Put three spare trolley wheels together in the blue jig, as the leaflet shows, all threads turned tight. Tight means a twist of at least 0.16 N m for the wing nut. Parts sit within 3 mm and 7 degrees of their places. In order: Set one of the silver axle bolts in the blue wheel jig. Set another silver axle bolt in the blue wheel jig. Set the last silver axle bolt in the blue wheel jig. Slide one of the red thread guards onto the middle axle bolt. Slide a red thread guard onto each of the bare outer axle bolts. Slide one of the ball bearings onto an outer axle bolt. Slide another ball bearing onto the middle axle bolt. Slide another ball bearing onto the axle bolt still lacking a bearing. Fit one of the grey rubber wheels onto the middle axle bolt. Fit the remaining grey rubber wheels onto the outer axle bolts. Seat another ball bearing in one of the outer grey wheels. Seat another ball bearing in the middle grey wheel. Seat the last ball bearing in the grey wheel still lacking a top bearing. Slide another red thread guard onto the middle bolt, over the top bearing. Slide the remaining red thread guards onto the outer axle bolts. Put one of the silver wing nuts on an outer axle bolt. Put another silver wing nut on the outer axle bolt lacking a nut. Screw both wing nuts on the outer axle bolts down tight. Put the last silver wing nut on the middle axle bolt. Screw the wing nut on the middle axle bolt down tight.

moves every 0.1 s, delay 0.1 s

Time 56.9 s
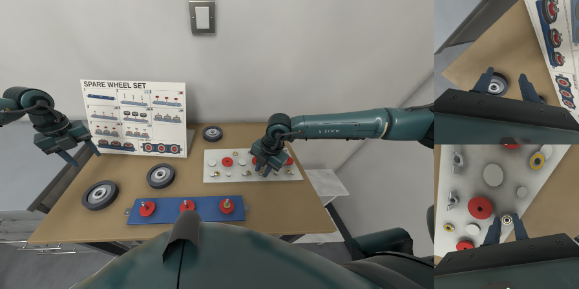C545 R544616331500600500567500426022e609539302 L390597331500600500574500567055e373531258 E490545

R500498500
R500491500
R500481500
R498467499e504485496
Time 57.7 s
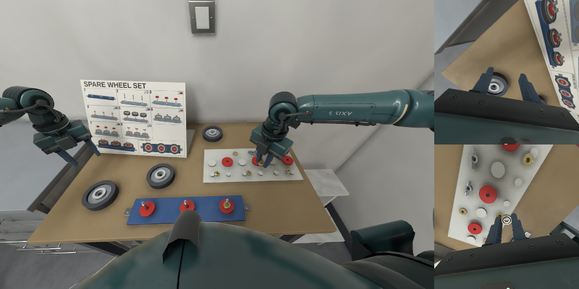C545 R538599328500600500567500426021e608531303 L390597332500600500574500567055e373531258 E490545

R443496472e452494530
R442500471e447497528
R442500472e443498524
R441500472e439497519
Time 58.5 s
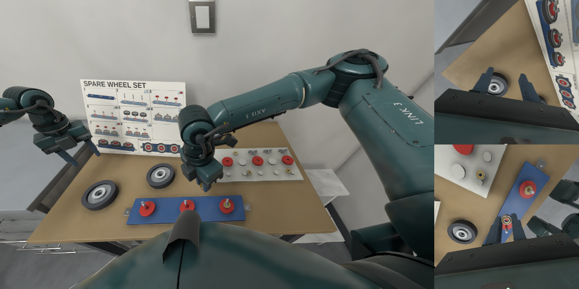C545 R489596304501600500567500426021e560527322 L390597331500600500574500567055e373531258 E490545

R486512493
R495508498
hold
hold
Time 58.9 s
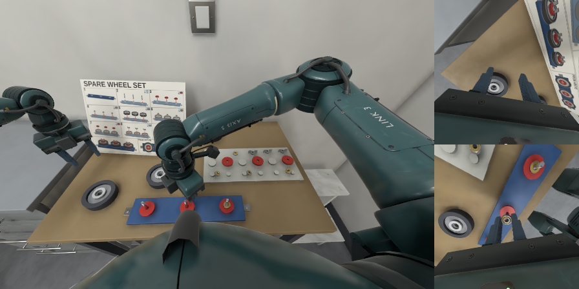C545 R480600300500600500567500426021e550530322 L390597331500600500574500567055e373531258 E490545

hold
hold
R496501497
R493503494
R493506494
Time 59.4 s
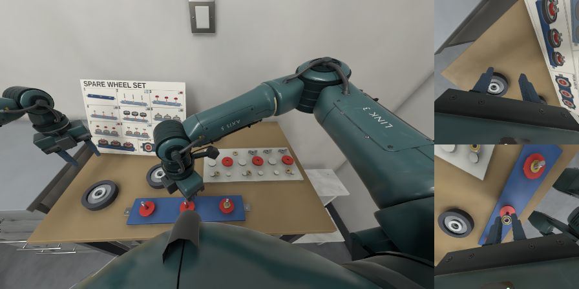C545 R480600300500600500567500426021e549530322 L390597331500600500574500567055e373531258 E490545

R496508497
R498508499
R500509499
R500511499
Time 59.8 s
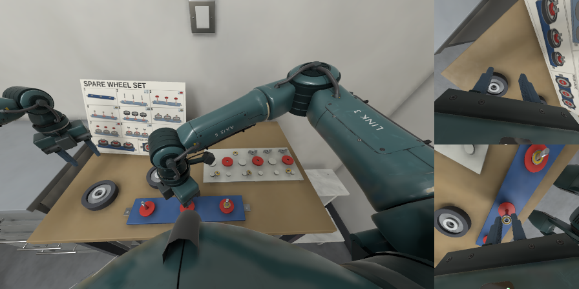C545 R478603298500600500567500426021e547532322 L390597331500600500574500567055e373531258 E490545

R500513500
R500513500
R500513500
R500511500
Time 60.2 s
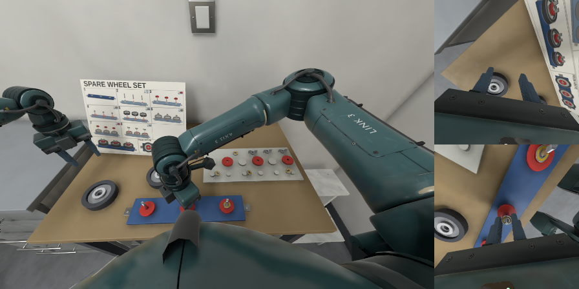C545 R478609298500600500567500426021e546535322 L390597331500600500574500567055e373531258 E490545

R500509500
R500507500
R500505500
hold
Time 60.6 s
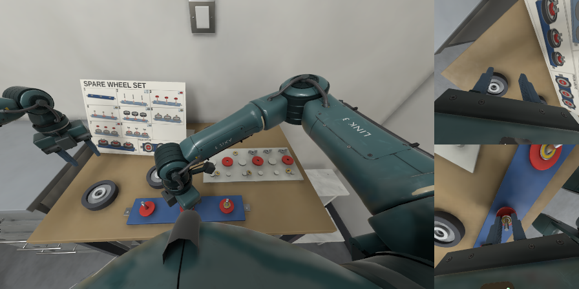C545 R478613298500600500567500426021e545537322 L390597331500600500574500567055e373531258 E490545

R500501500
hold
hold
R500500500500500500511
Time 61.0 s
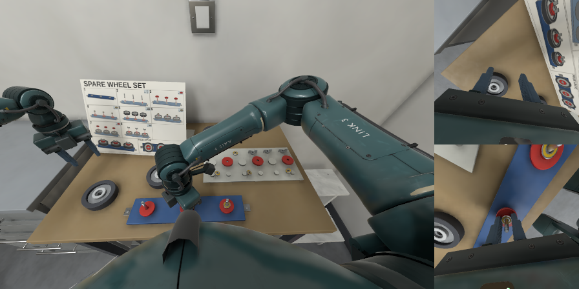C545 R478614298500600500567500426021e545537322 L390597331500600500574500567055e373531258 E490545

hold
hold
hold
R500498500
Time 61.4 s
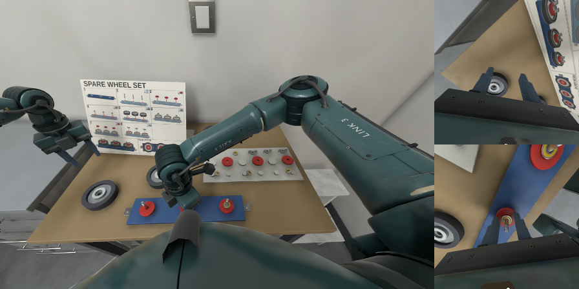C545 R478614298500600500567500426032e545537322 L390597331500600500574500567055e373531258 E490545

R500490500
R501480501
R505469506
R510463514
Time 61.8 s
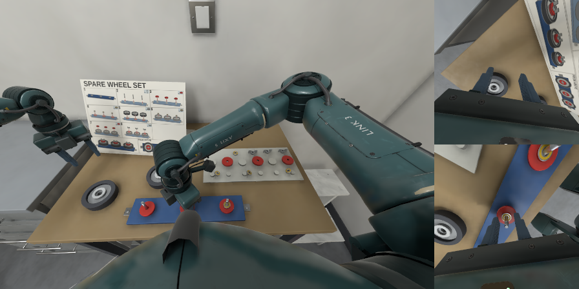C545 R478609298500600500567500426032e546535322 L390597331500600500574500567055e373531258 E490545

R522474531
R534489546
R539497553
R540500554
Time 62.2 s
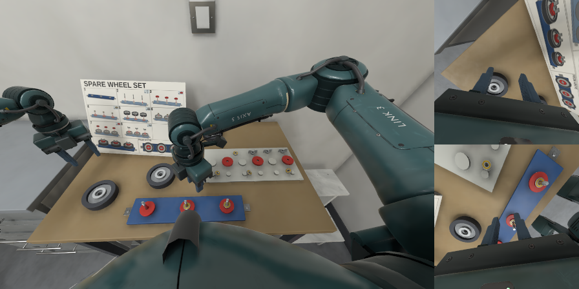C545 R487598311500600500567500426032e560529322 L390597331500600500574500567055e373531258 E490545

R539501553e539499493
R539501553
R539500554
R539502553
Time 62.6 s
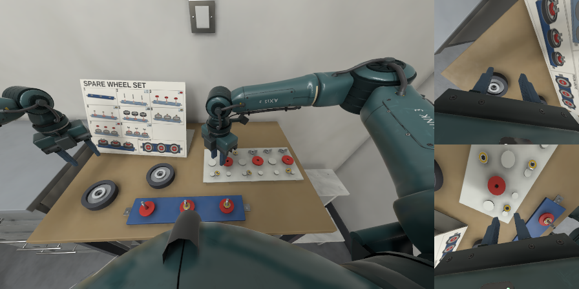C545 R505598334500600500567500426032e577530319 L390597331500600500574500567055e373531258 E490545

R534507547
R528514538
R517518524501500500500
R506517509
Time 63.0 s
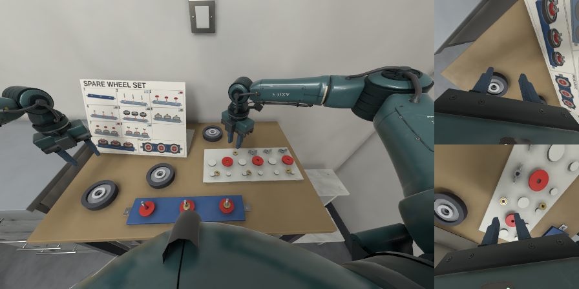C545 R520601355500600499567500426032e584533317 L390597331500600500574500567055e373531258 E490545

R500510502
R499504500
hold
hold
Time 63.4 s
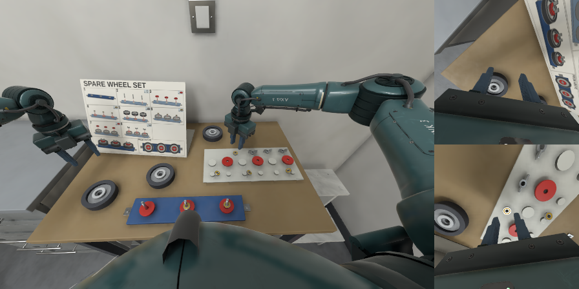C545 R522606357500600500567500426032e584536318 L390597331500600500574500567055e373531258 E490545

hold
R500506500
R500513500
R500520500
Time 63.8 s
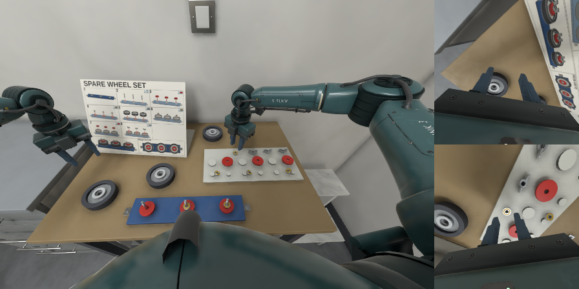C545 R522608357500600500567500426032e584536318 L390597331500600500574500567055e373531258 E490545

R500523500
R500521500
R500515500
R500507500
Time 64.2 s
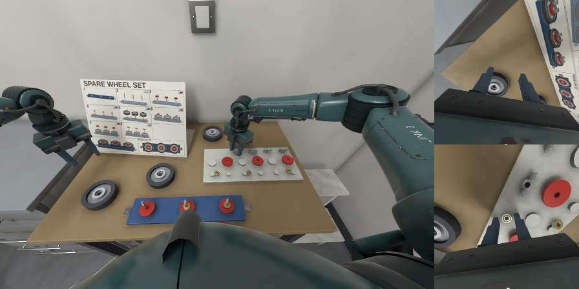C545 R522617357500600500567500426032e583540318 L390597331500600500574500567055e373531258 E490545

hold
hold
R500500500500500500468
hold
hold
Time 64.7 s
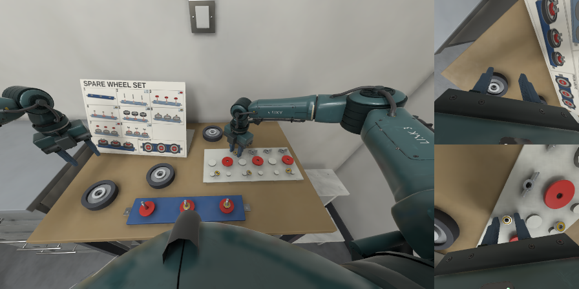C545 R522618357500600500567500426028e582541318 L390597331500600500574500567055e373531258 E490545

hold
hold
hold
R500495500
R500487500
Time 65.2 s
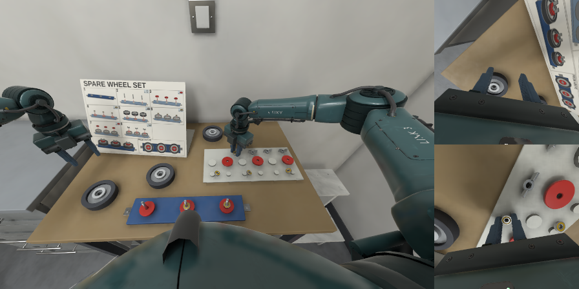C545 R522618357500600500567500426021e582541318 L390597331500600500574500567055e373531258 E490545

R499474500e503485500
R499461499e502477499
R490458492e500477499
R475463479
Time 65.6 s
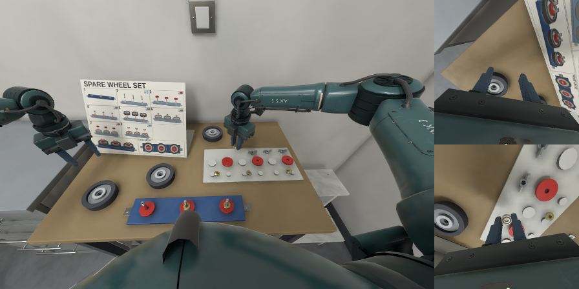C545 R521605356500600500567500426021e583535318 L390597331500600500574500567055e373531258 E490545

R462473470
R455488464
R451497461
R451500460
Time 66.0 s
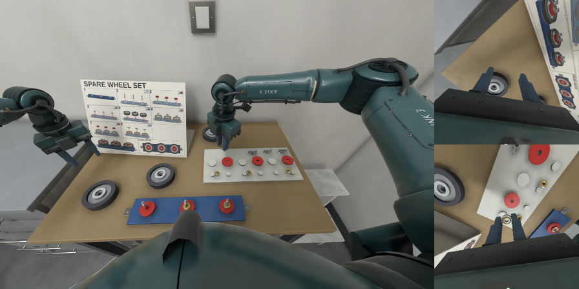C545 R504596343500600500567500426021e576530320 L390597331500600500574500567055e373531258 E490545

R451500460
R451500461
R451500461
R451500461e452497497
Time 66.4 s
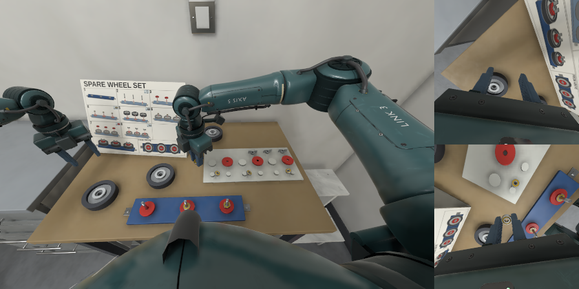C545 R482596326500600500567500426021e559529322 L390597331500600500574500567055e373531258 E490545

R452500461
R451500461
R454502463
R460505468
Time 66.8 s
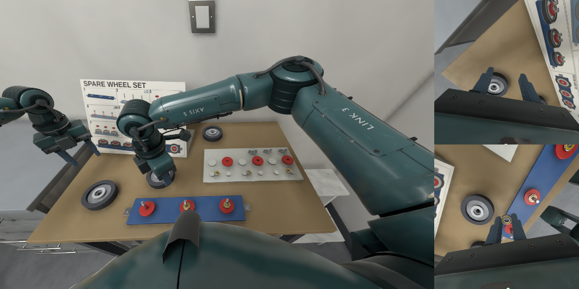C545 R460595308500600500567500426021e536528319 L390597331500600500574500567055e373531258 E490545

R470508477
R483512487
R493511495
R498505498
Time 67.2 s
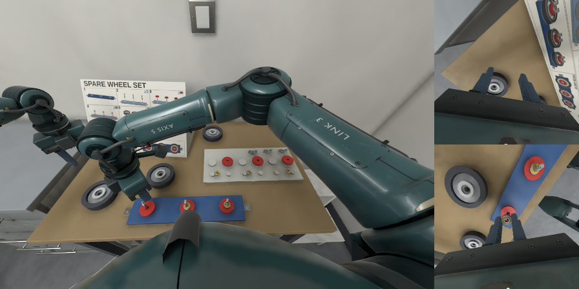C545 R449600300500600501567500426021e522531314 L390597332500600500574500567055e373531258 E490545

R500501500499500500500
hold
hold
hold
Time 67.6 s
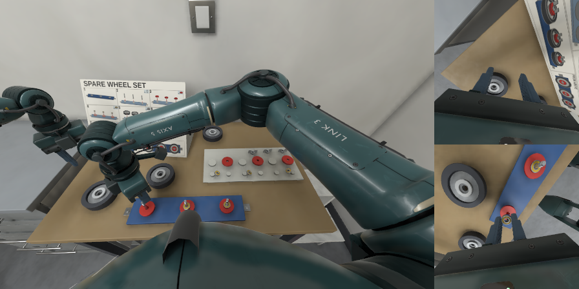C545 R449600300500600500567500426021e521532314 L390597331500600500574500567055e373531258 E490545

R497501496
R493502493
R494505494
R497508496
R498509499
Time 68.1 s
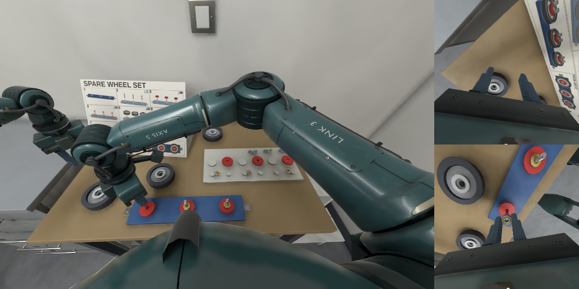C545 R447601298500600500567500426021e519533313 L390597331500600500574500567055e373531258 E490545

R499509500
R500511500
R500513500
R500513500
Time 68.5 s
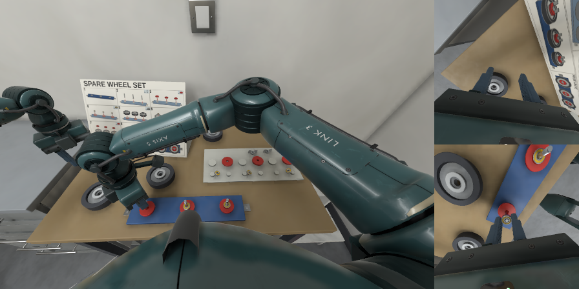C545 R447606297500600500567500426021e518535313 L390597331500600500574500567055e373531258 E490545

R500512500
R500511500
R500509500
R500507500
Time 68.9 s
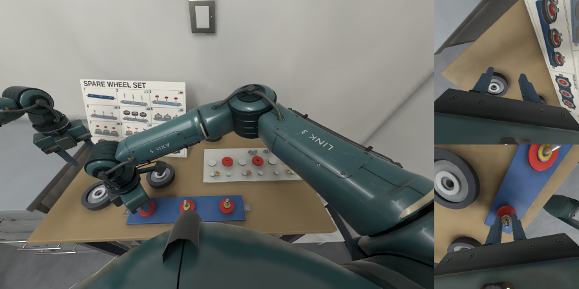C545 R446611297500600500567500426021e518538312 L390597331500600500574500567055e373531258 E490545

R500505500
hold
R500501500
hold
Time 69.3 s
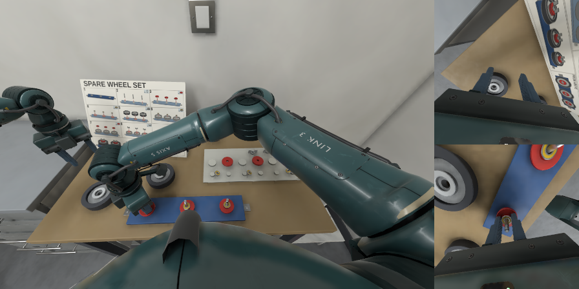C545 R447614297500600500567500426021e518540312 L390597331500600500574500567055e373531258 E490545

hold
hold
R500500500500500500540
R500500500500500500540
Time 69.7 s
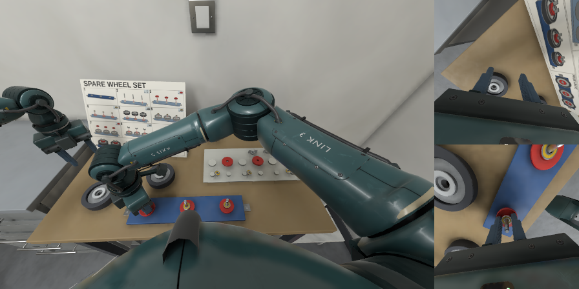C545 R446614297500600500567500426021e518540312 L390597331500600500574500567055e373531258 E490545

R500500500500500500540
R500500500500500500540
R500500500500500500540
R500500500500500500540
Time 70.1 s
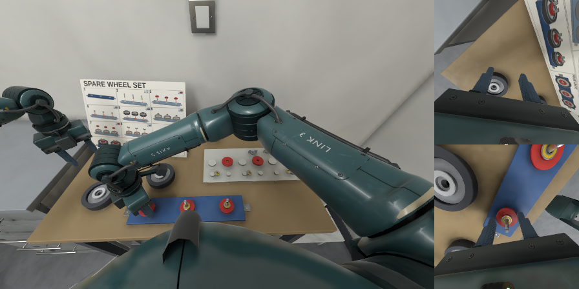C545 R447614297500600500567500426052e518540312 L390597331500600500574500567055e373531258 E490545

R500500500500500500540
R500500500500500500540
R500500500500500500536
hold
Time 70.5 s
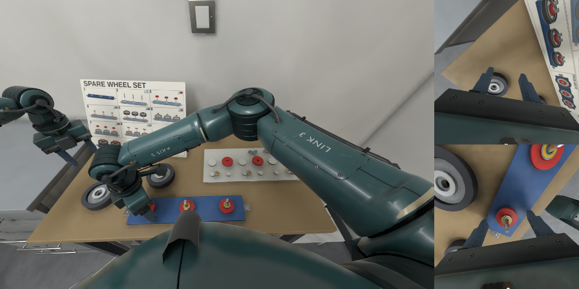C545 R447614297500600500567500426088e518540312 L390597331500600500574500567055e373531258 E490545

hold
hold
hold
R500499500
hold
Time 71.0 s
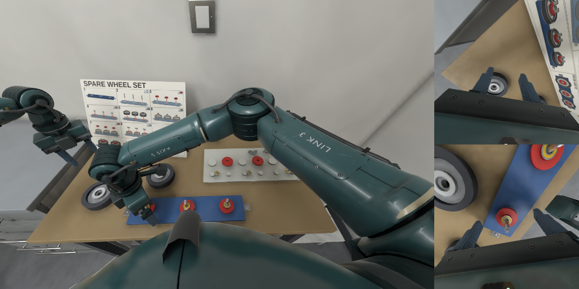C545 R447614297500600500567500426110e518540312 L390597331500600500574500567055e373531258 E490545

R500499500
R500497500
R500490500
R501482501
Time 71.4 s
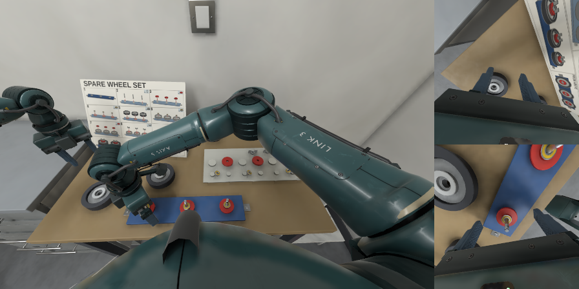C545 R446613297500600500567500426110e518539312 L390597331500600500574500567055e373531258 E490545

R505470506501497500500
R512463514502493500500
R526474530504490500500
R538489545505487500500
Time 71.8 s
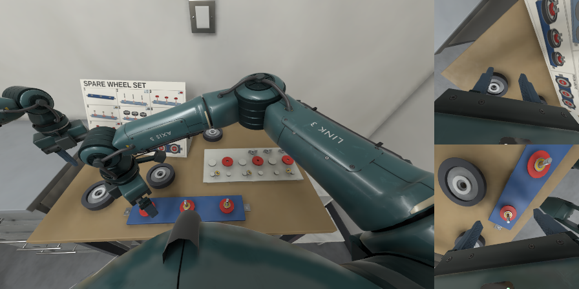C545 R449601300500600501571501429110e522532314 L390597332500600500574500567055e373531258 E490545

R544497552505485499500
R544499552505484499500
R543500551506483499500
R543501552507483498500
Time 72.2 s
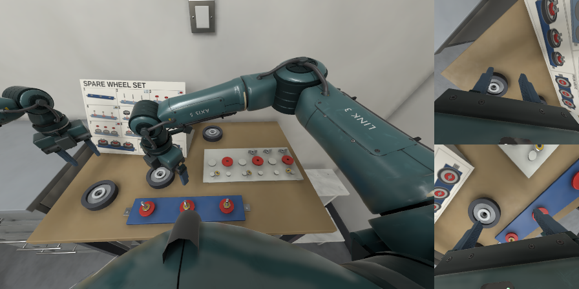C545 R467598321499600509584505447110e541529321 L390597331500600500574500567055e373531258 E490545

R541500553507483497500e537495502
R540500555507482497500e534495500
R536499557507482497500
R532500559506483496500
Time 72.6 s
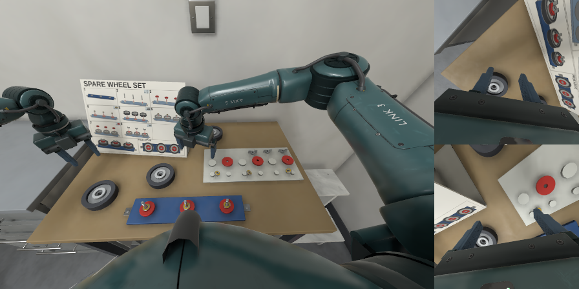C545 R486598345499598518596507471110e559527322 L390597331500600500574500567055e373531258 E490545

R523501562506485496500
R514502564506487497500
R505506559505489497500
R498512549503491497500
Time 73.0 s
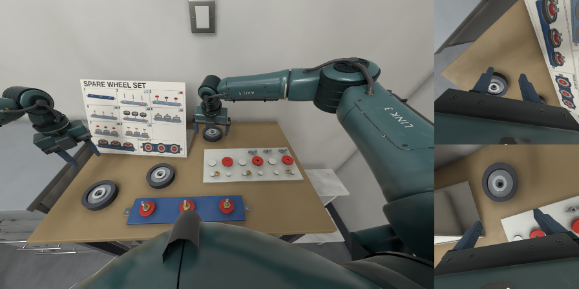C545 R497598372499596526600503494110e562530322 L390597331500600500574500567055e373531258 E490545

R496517530502494498500
R497517512
R498511503
hold
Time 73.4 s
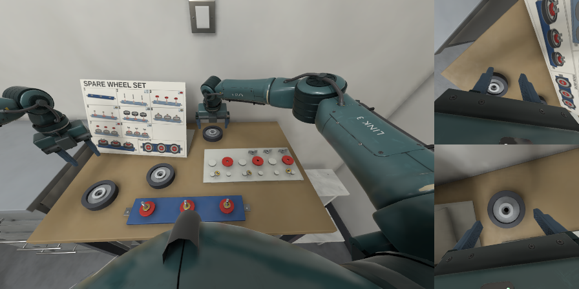C545 R497604386499596529600500504110e554537323 L390597331500600500574500567055e373531258 E490545

hold
hold
hold
R499504501
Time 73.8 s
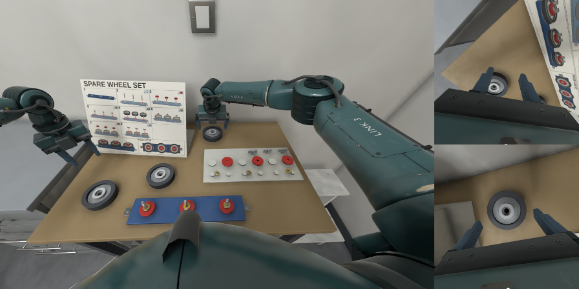C545 R497605386499596529600500504110e553538323 L390597331500600500574500567055e373531258 E490545

R499509503
R499515505
R500518506
R500520506501500500500
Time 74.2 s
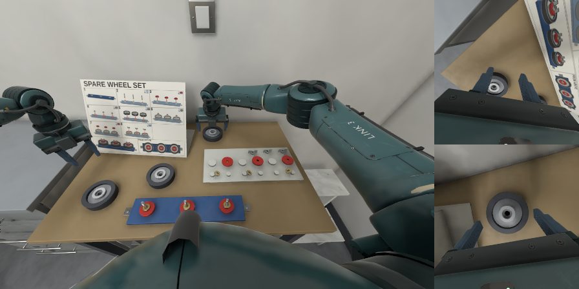C545 R496610388499596529600500504110e551540322 L390597331500600500574500567055e373531258 E490545

R499518506
R499514504
R500509503
R500505501
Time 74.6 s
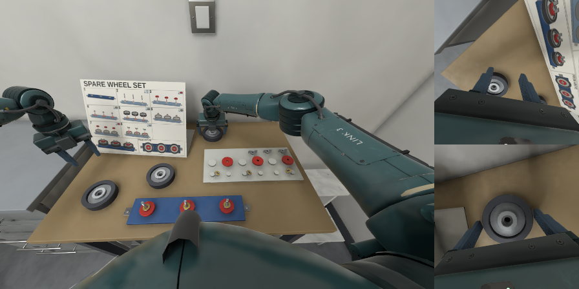C545 R496617390499595530600500504110e548545322 L390597331500600500574500567055e373531258 E490545

hold
hold
R500500500500500500460
R500500500500500500460
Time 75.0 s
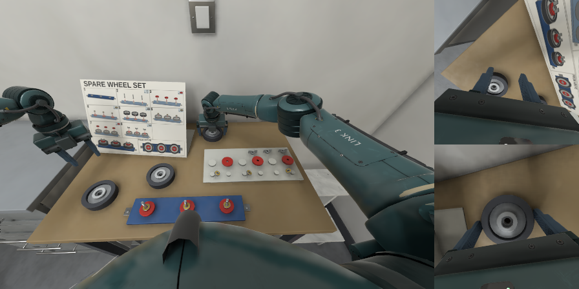C545 R496618390499595530600500504109e547546322 L390597331500600500574500567055e373531258 E490545

R500500500500500500460
R500500500500500500490
R500498500500500500490
R500491498500500500490
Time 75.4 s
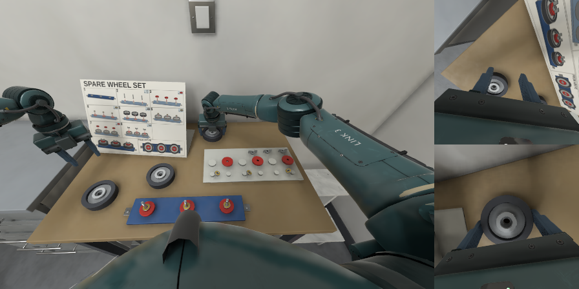C545 R496618390499595530600500504099e547546322 L390597331500600500574500567055e373531258 E490545

R500481495
R500467493500502500500
R501456490500504500500
R499456478499509500500
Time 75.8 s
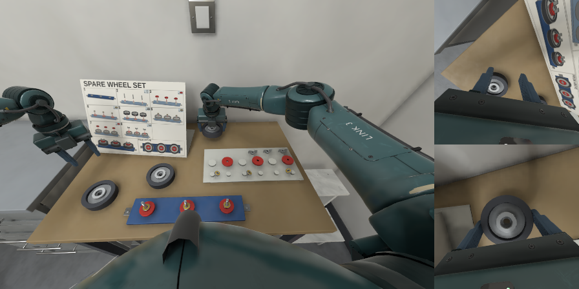C545 R496607388500595530600500502099e551541322 L390597331500600500574500567055e373531258 E490545

R496463464499514500500
R493478450500517500500
R491492441500519500500e505481498
R489499437499521500500e496485498
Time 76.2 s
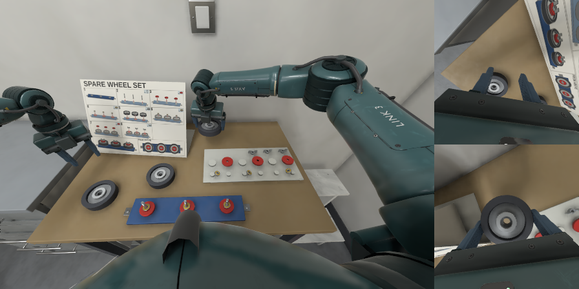C545 R494594370506595530598500480099e557529322 L390597331500600500574500567055e373531258 E490545

R486500437499522500500e488489498
R483501437499523500500e481493498
R481501437499522500500e476496498
R480500438499521500500e472497497
